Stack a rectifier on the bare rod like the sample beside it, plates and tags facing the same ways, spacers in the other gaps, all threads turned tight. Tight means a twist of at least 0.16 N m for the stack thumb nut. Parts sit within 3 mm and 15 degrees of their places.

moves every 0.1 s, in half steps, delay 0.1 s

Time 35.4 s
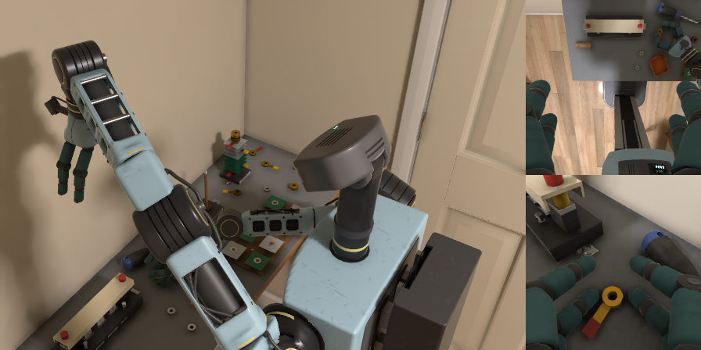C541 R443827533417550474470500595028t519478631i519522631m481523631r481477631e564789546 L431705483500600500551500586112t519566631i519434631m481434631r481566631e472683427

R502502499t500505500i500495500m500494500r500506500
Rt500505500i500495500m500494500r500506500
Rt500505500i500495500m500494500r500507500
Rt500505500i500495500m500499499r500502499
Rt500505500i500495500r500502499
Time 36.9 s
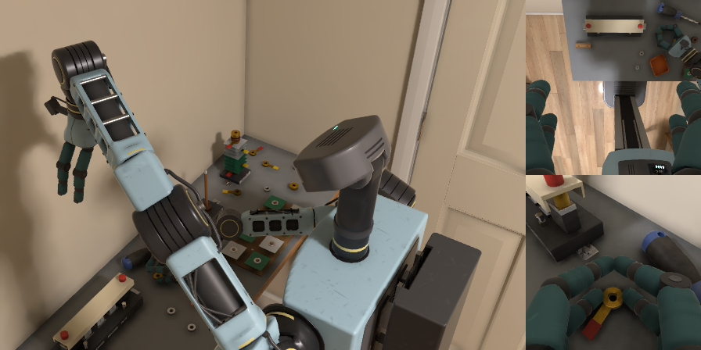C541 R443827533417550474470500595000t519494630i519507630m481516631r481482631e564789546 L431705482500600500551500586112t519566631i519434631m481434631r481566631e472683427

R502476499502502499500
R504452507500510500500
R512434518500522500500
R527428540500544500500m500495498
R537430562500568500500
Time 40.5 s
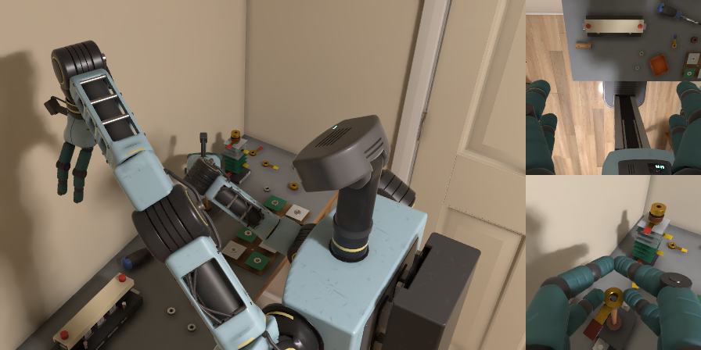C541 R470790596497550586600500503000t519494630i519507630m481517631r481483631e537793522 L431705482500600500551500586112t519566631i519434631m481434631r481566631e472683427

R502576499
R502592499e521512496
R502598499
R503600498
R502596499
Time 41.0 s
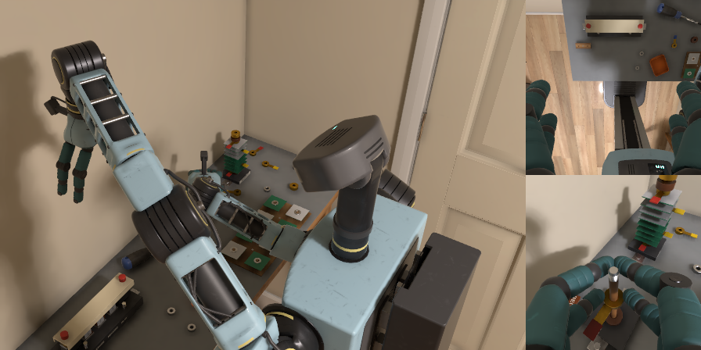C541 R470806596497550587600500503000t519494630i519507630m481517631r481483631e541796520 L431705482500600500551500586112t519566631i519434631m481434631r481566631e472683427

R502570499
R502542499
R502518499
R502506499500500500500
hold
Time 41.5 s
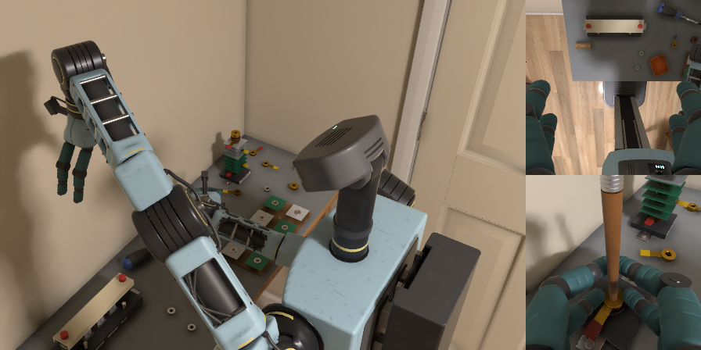C541 R470821596497550587600500503000t519494630i519507630m481517631r481483631e543797519 L431705482500600500551500586112t519566631i519434631m481434631r481566631e472683427

hold
R502498499i500497499
R502500499t500494501i500504501m500501500r500500499
Rt500482501i500518501m500511500r500489500
R502496496t500473501i500527501m500517500r500482500
R502480489t500477500i500523500m500516500
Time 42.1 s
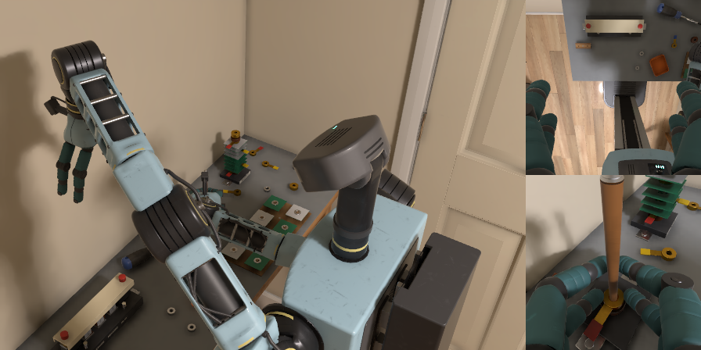C541 R470821596497550587600500503009t519487631i519512631m481520631r481481631e543797519 L431705482500600500551500586112t519566631i519434631m481434631r481566631e472683427

R503462476
R506446441500496500500
R517442410500488500500e536522464
R545464410494462499500e599536468
R576492430491434497500i500501500r500499500e664536486
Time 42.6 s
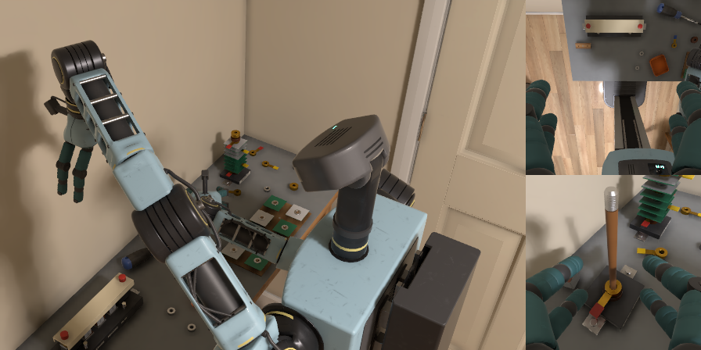C541 R471813588495550586600500506054t519464631i519535631m481535631r481465631e546799515 L430705483500600500551500586112t519566631i519434631m481434631r481566631e472683427

R596514453488412496500e710518511
R601522464488404493500e727484538
R596524467488404493500e720448562
R587522468490410492500e699414579
R569516473493428493500e652406576
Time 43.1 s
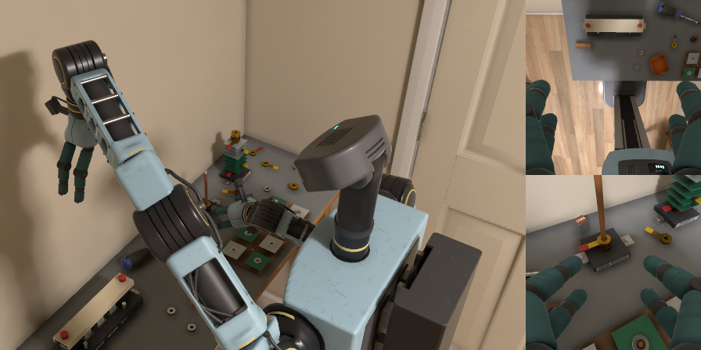C541 R489815576451558565580499560055t519464631i519535631m481535631r481465631e587800518 L431705483500600500551500586112t519566631i519434631m481434631r481566631e472683427

R549508479494446494500
R527504487496470498500
hold
R503500498500496500500
hold
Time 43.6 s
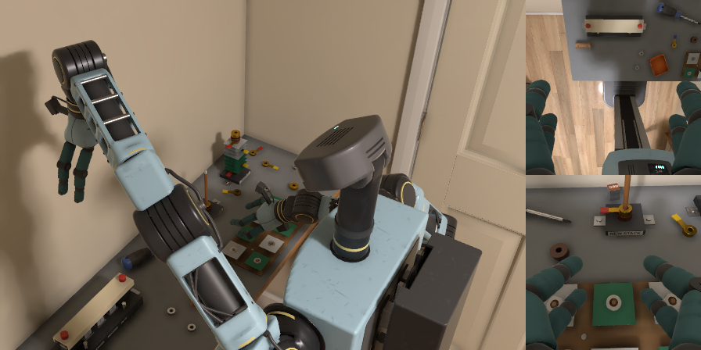C541 R498818572433562541552500585055t519464631i519535631m481535631r481465631e609785529 L431705483500600500551500586112t519566631i519434631m481434631r481566631e472683427

hold
R503514498500498500500
R503530498
R503542498500498500500
R503540498500498500500
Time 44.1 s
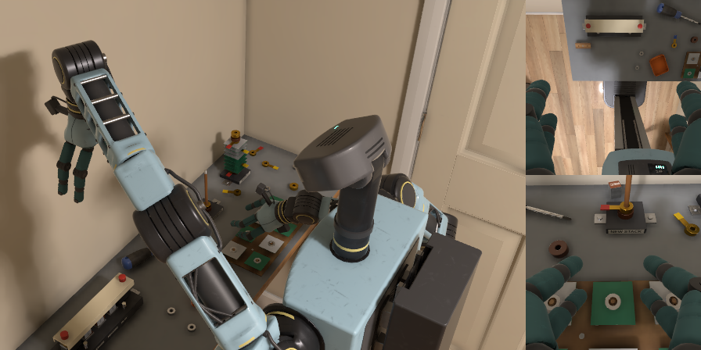C541 R498820572432562540551500586055t519464631i519535631m481535631r481465631e609785529 L431705483500600500551500586112t519566631i519434631m481434631r481566631e472683427

R503528498
hold
hold
hold
R501498497
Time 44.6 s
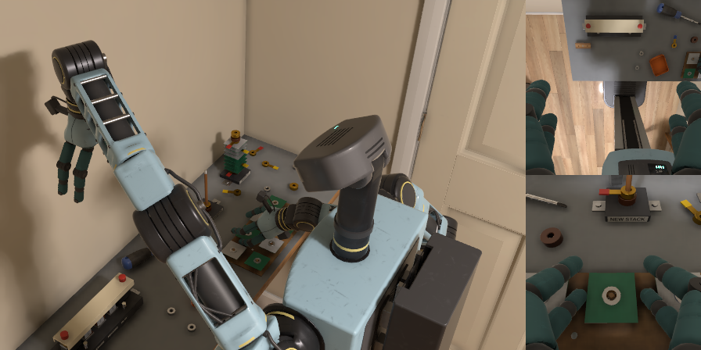C541 R499826572432562540550500586055t519464631i519535631m481535631r481465631e609786528 L431705483500600500551500586112t519566631i519434631m481434631r481566631e472683427

R499496496
hold
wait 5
R501496497
hold
hold
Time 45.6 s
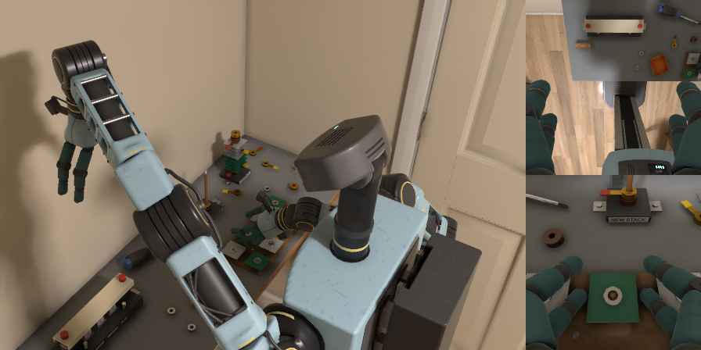C541 R498825572432562540550500586055t519464631i519535631m481536631r481465631e609786528 L431705483500600500551500586112t519566631i519434631m481434631r481566631e472683427

hold
Rm500496500r500504500
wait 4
Rm500498500r500502500
Rm500497500r500503500
Rm500496500r500504500
Rm500495499r500505500
Rm500495499r500505500
Rr500505500
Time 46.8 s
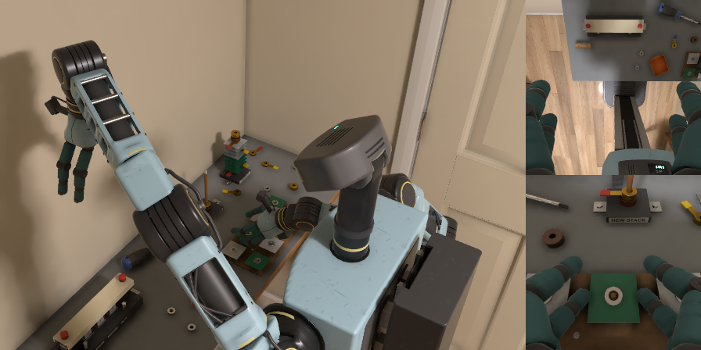C541 R498825572432562540550500586055t519464631i519535631m481532631r481468631e609786528 L431705483500600500551500586112t519566631i519434631m481434631r481566631e472683427

Rm500495499
Rr500506499
R499496498
R501488497
R501476497
R498454501e502488521
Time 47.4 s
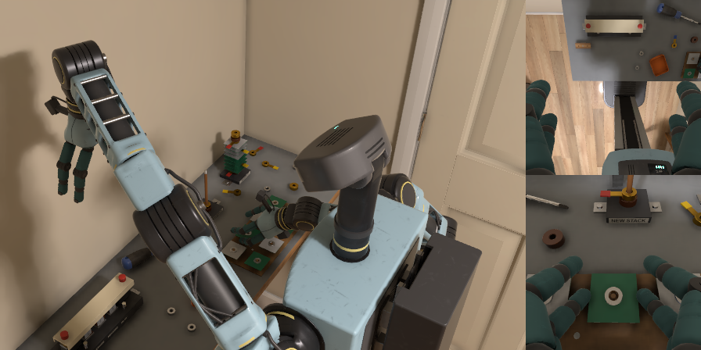C541 R498825572432562540550500586055t519464631i519535631m481531631r481469632e609786528 L431705483500600500551500586112t519566631i519434631m481434631r481566631e472683427

R490434507e496484534
R471404522e474484558
R452380539e450484579
R436364552e427480597
R429358559e412472599
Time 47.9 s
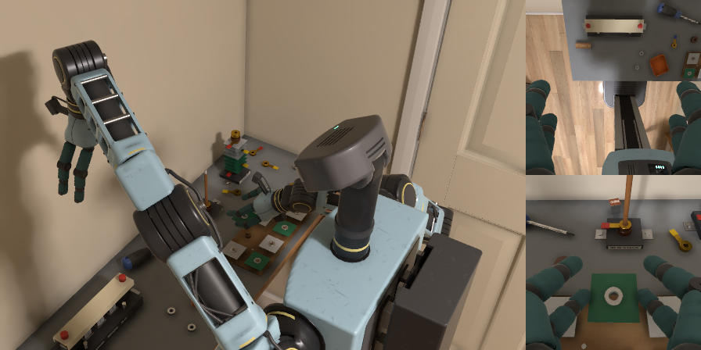C541 R494809575432562540550500586055t519464631i519535631m481531631r481469631e606783537 L431705483500600500551500586112t519566631i519434631m481434631r481566631e472683427

R422362564e400468596
R420378568
R422436564
R428498558
R443536541
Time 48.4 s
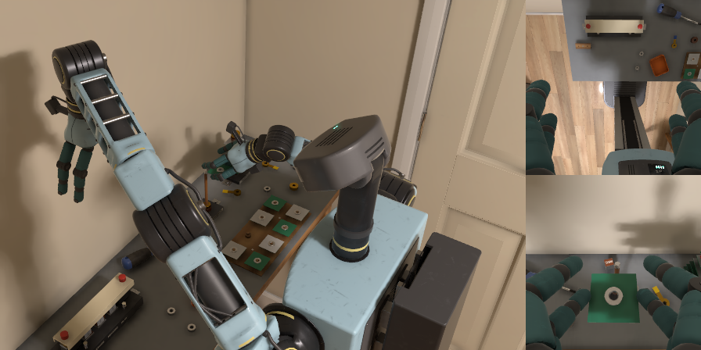C541 R478783590432562540550500586055t519464631i519535631m481531631r481469631e585777556 L431705483500600500551500586112t519566631i519434631m481434631r481566631e472683427

R460538527
R481524511
hold
hold
R499500496
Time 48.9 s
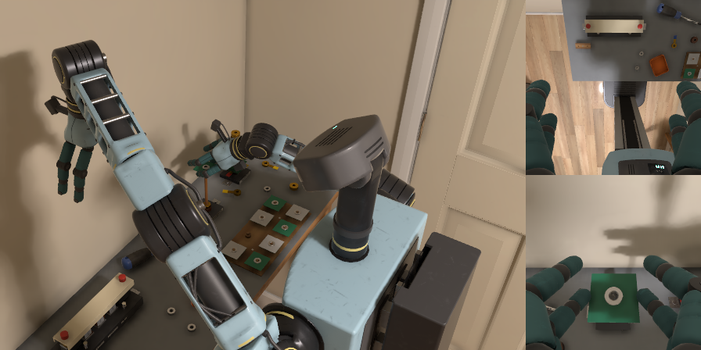C541 R469789596432562539550500586055t519464631i519535631m481531631r481469631e577779556 L431705483500600500551500586112t519566631i519434631m481434631r481566631e472683427

hold
hold
R499502496
R499506496
R499508496
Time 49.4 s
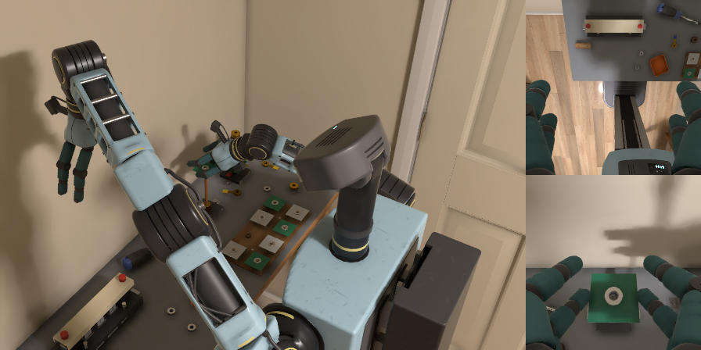C541 R469790596432562540550500586055t519464631i519535631m481531631r481469631e577779556 L431705483500600500551500586112t519566631i519434631m481434631r481566631e472683427

R501508497
hold
hold
hold
hold
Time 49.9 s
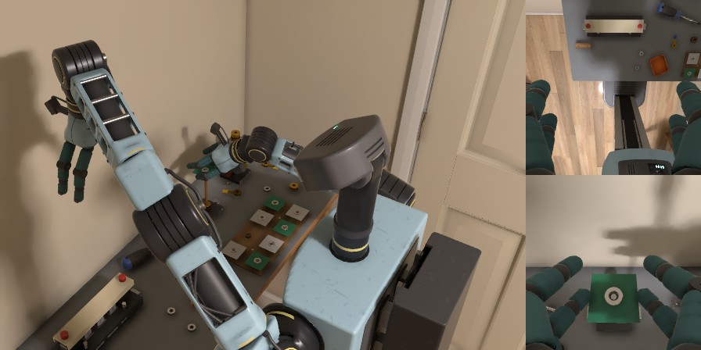C541 R469791596432562540550500586055t519464631i519535631m481531631r481469631e577780555 L431705483500600500551500586112t519566631i519434631m481434631r481566631e472683427

hold
hold
hold
R501496494
hold
hold
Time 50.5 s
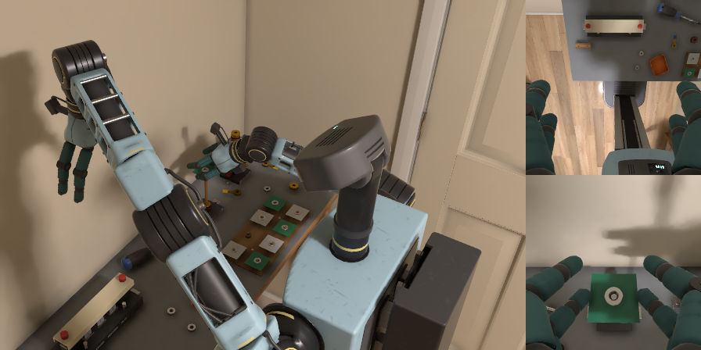C541 R469791596432562540550500586055t519464631i519535631m481531631r481469631e577780555 L431705483500600500551500586112t519566631i519434631m481434631r481566631e472683427

R501498497
hold
hold
R501500497
R502504499
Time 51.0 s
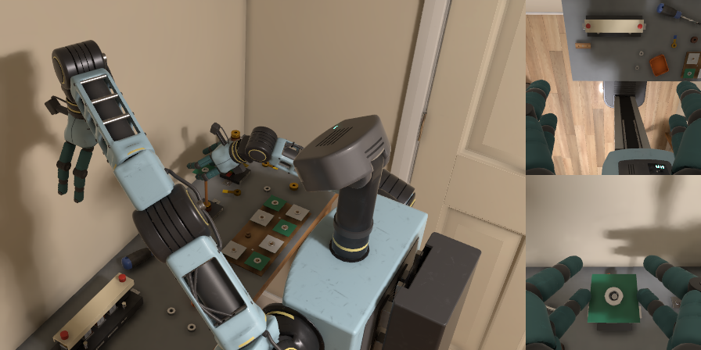C541 R469791596432562540550500586055t519464631i519535631m481532631r481469631e577780555 L431705483500600500551500586112t519566631i519434631m481434631r481566631e472683427

R502508499
R501514497
R501520497
R501528497
R502540496
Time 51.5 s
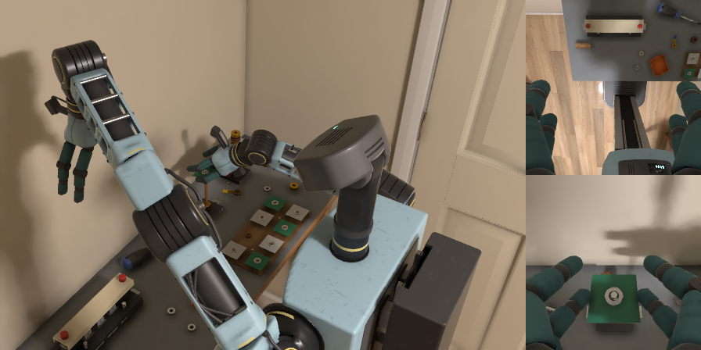C541 R469794596432562540550500586055t519464631i519535631m481532631r481469631e577781554 L431705483500600500551500586112t519566631i519434631m481434631r481566631e472683427

R501552497e505510489
R501560497
R501562497
R502562496
R501560497
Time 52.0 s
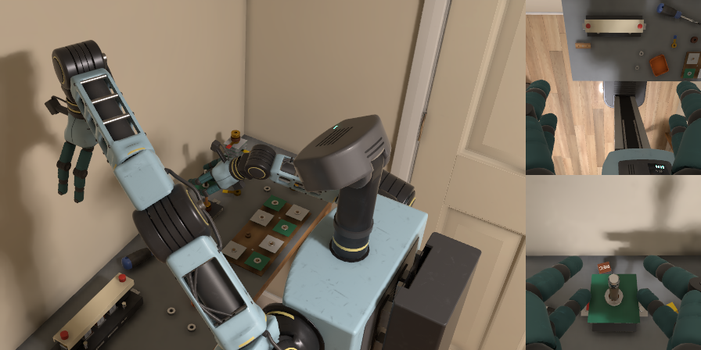C541 R469806596432562539550500586055t519464631i519535631m481532631r481469631e579783552 L431705483500600500551500586112t519566631i519434631m481434631r481566631e472683427

R501560497
R501558497
R502546496
R502530496
R502514499
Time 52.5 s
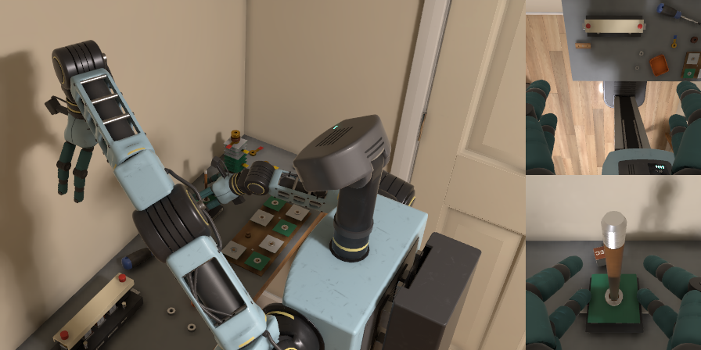C541 R469818596432562539550500587055t519464631i519535631m481532631r481469631e579787548 L431705483500600500551500586112t519566631i519434631m481434631r481566631e472683427

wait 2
R501498497
hold
Rm500499500r500499500
Rm500499500r500499500
R501500497t500499500i500501500m500501500
Rt500496500i500504500m500503500r500498500
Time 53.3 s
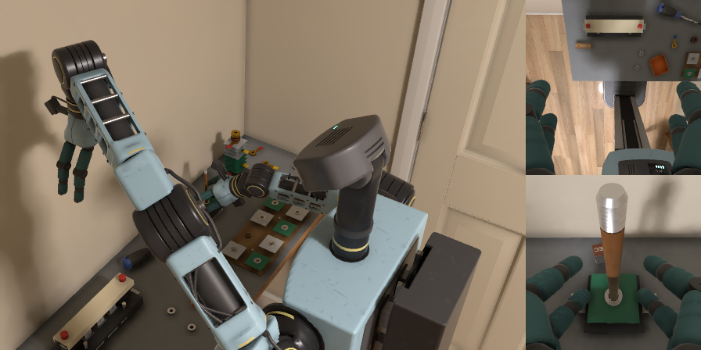C541 R469820596432562540550500586055t519464631i519535631m481532631r481468631e578787547 L431705483500600500551500586112t519566631i519434631m481434631r481566631e472683427

R502496496t500497500i500503500m500504500r500497500
R507482493m500505500r500495500
R518464488r500495500e521486510
R549446472m500503500e554478509
R582442467501506502500e584474499
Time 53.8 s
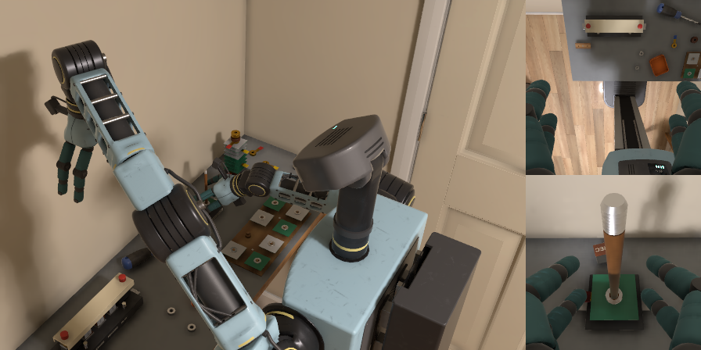C541 R470818595432562540550500586061t519461631i519538631m481537631r481464631e580787548 L431705483500600500551500586112t519566631i519434631m481434631r481566631e472683427

R605462495502526503500
R615492539507548507500
R615518582508566509500
R613532600511574509500e504550427
R608536604512576507500e481550436
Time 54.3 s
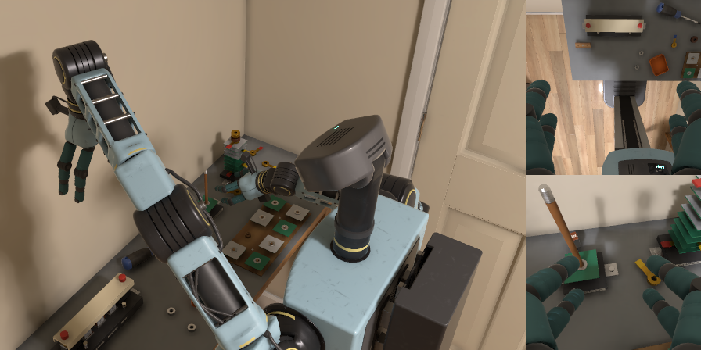C541 R490812598440558555568500573061t519461631i519538631m481538631r481462631e595786541 L431705482500600500551500586112t519566631i519434631m481434631r481566631e472683427

R599536595513572506500e466544446
R580528576512558504500e462534461
R557520553509544503500e466524475
R533510528e477516487
Re486508493
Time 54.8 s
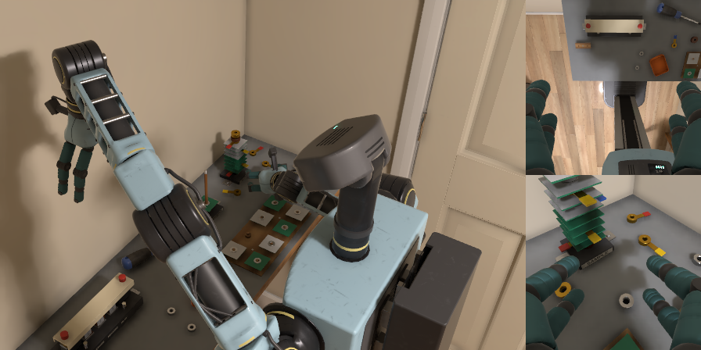C541 R510818618470551581594500535061t519461631i519538631m481538631r481462631e590794531 L431705483500600500551500586112t519566631i519434631m481434631r481566631e472683427

hold
R502498499
hold
R502502499t500506500i500494500m500494500r500506500
R503516501500502500500t500512500i500488500m500488500r500512500
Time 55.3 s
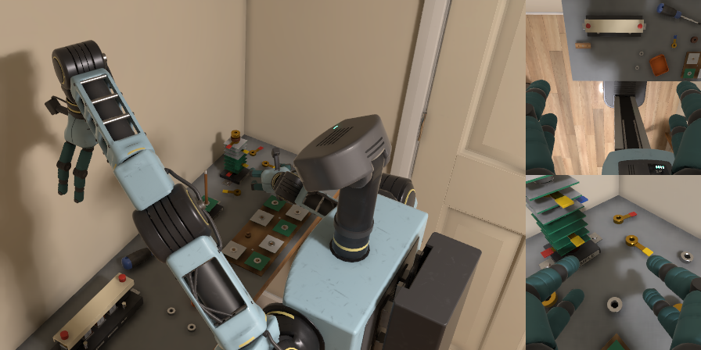C541 R512819620474550583595500530061t519461631i519538631m481538631r481462631e589795530 L431705483500600500551500586112t519566631i519434631m481434631r481566631e472683427

R504530502t500512500i500488500m500488500r500512500
R504540502t500512500i500488500m500488500r500512500
R503538501t500505499i500493499m500493499r500507499
R502526499t500504500i500496500m500496500r500505500
R502512496t500506498i500492498m500493498r500508497
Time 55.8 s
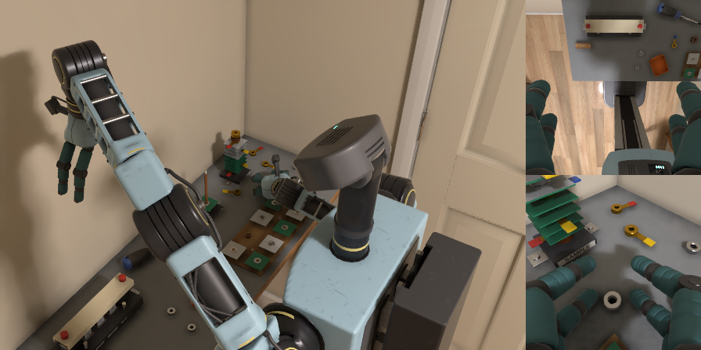C541 R513826621475550583596500529030t519477631i519523631m481523631r481477631e588796528 L431705483500600500551500586112t519566631i519434631m481434631r481566631e472683427

Rt500511497i500484495m500484495r500516495
Rt500499500i500500501m500500501r500500501
Ri500505502r500495502
Rm500507502r500493502
Rt500500501i500499501m500501502r500499502
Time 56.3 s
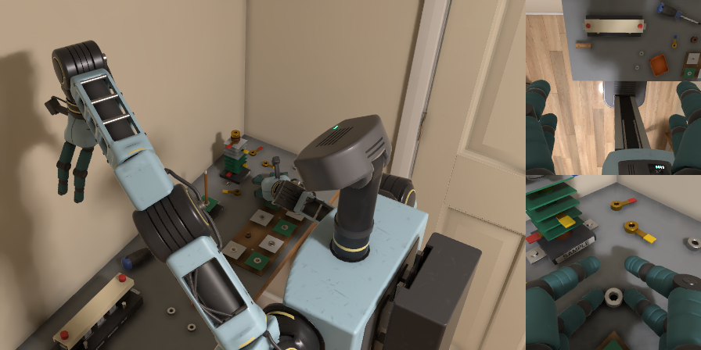C541 R513827621474550583596500529024t519479630i519519631m481519631r481482631e587797528 L431705482500600500551500586112t519566631i519434631m481434631r481566631e472683427

Rt500504500i500495500m500496500r500504500
Rt500504500
Rt500505500i500495500m500494500r500506500
Rt500504500i500495500m500494500r500506500
Rt500504500i500495500m500497500r500503500
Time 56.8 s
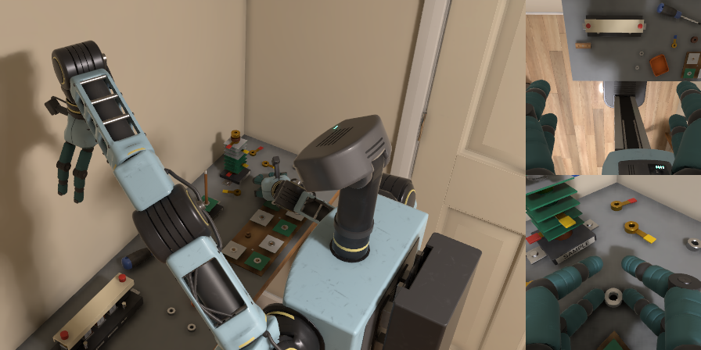C541 R513827621474550583596500529015t519484631i519515631m481517632r481483632e587797528 L431705482500600500551500586112t519566631i519434631m481434631r481566631e472683427

Rt500504500i500495500m500500499r500500499
R500502500t500504500i500495500
Rt500504500i500495500
Rt500504500i500495500
Rt500504500i500496500
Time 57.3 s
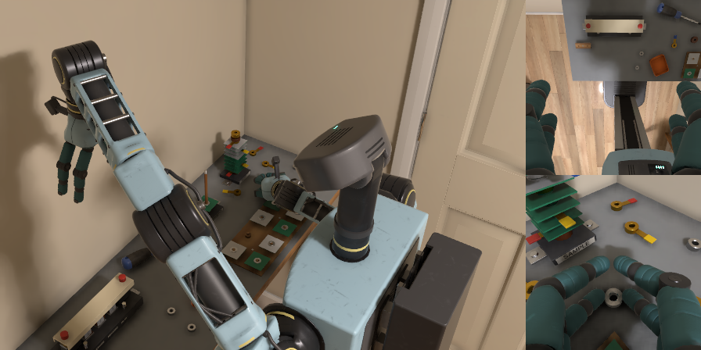C541 R513827621474550583596500529001t519490631i519507631m481517631r481484631e587797528 L431705483500600500551500586112t519566631i519434631m481434631r481566631e472683427

Rt500505500
Rt500501500i500498499m500499500r500501500
Rt500502498i500494497m500495498r500505498
Rt500502498
Rt500503499i500494498m500494499r500506499
Ri500494498
hold
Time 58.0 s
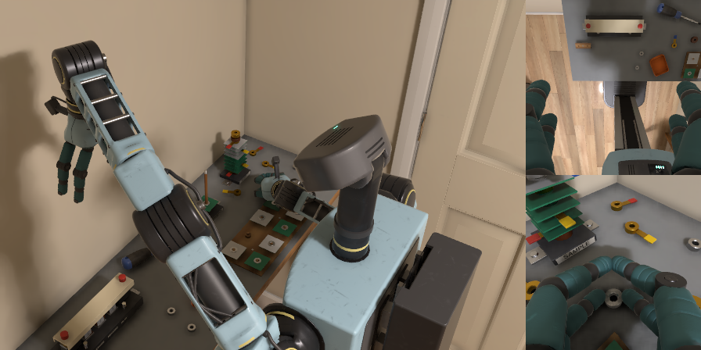C541 R513827621474550583596500529000t519492631i519505631m481516631r481484631e587797528 L431705483500600500551500586112t519566631i519434631m481434631r481566631e472683427

hold
R502488499m500495498e504496509
R499474498e506494513
R494452494500498500500i500495497e508492516
R486434486502494499500i500495498e507490517
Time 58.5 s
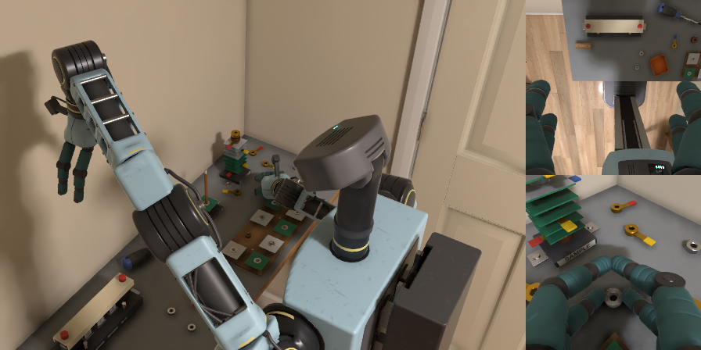C541 R512824621474550583596500529000t519492631i519505631m481516631r481484631e588796529 L431705483500600500551500586112t519566631i519434631m481434631r481566631e472683427

R461418463500484500500e506488520
R434410445500472500500e502486525
R414410430500464500500t500502499i500495498e497486531
R404410422500460500500e488486537
R403410420500458500500e479484541
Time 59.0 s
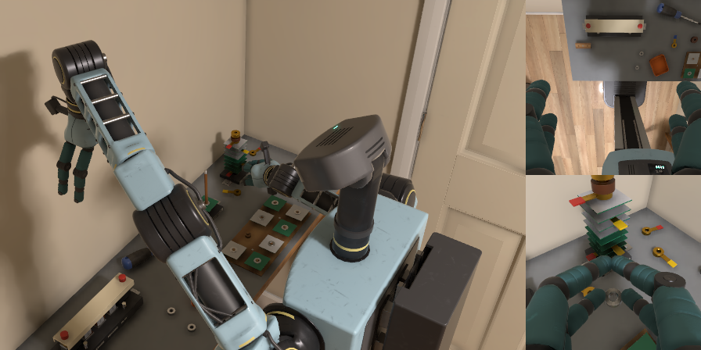C541 R501807611462550578590500544000t519492631i519505631m481516631r481484631e589794533 L431705483500600500551500586112t519566631i519434631m481434631r481566631e472683427

R403410420501458502500e470484542
R407414422501460502500i500496498e463484542
R415422427500462500500e457484541
R432436442500470500500e460486534
R451454458500478500500
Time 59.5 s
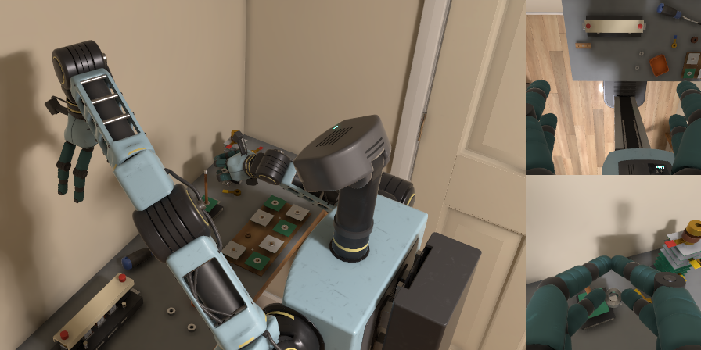C541 R481790595442550564573499568000t519492631i519505631m481515631r481484631e583791542 L431705483500600500551500586112t519566631i519434631m481434631r481566631e472683427

R472472476
hold
R497494495498496501500
R499498496
hold
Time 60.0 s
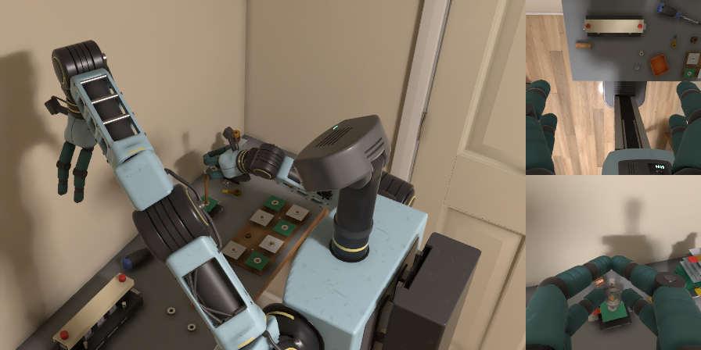C541 R475785591437550559568500573000t519492631i519505631m481515631r481484631e578789545 L431705483500600500551500586112t519566631i519434631m481434631r481566631e472683427

hold
Rt500502499
R497500502
R484502513
R474504522501500502500
R471506524i500497498
R475508519
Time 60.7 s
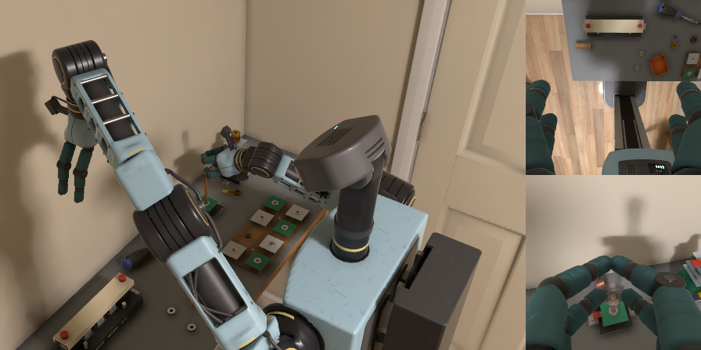C541 R473786593436550558568500574000t519492631i519505631m481515631r481484631e576789545 L431705483500600500551500586112t519566631i519434631m481434631r481566631e472683427

R486508512
R495510503
R499508498
R501510497
R501512497
